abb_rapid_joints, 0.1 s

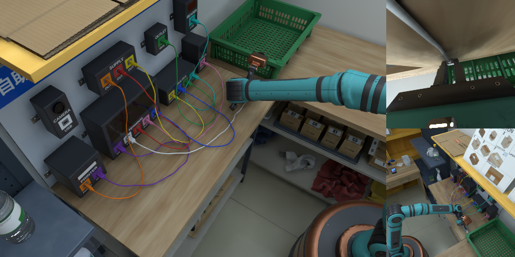R joints 14 15 107 -60 68 114, 704 -348 16, -13 -80 -59, 99 -15 0, 16. Camera 551 615 906, 26 -57 -78, -91 -42 0
MoveAbsJ [14.2,15.3,106.5,-60.4,68.2,114.3], vmax, fine, tool0;
g_MoveTo 15.8;

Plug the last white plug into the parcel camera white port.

MoveAbsJ [14.1,14.4,105.9,-59.7,69.0,112.8], vmax, fine, tool0;
g_MoveTo 0.0;
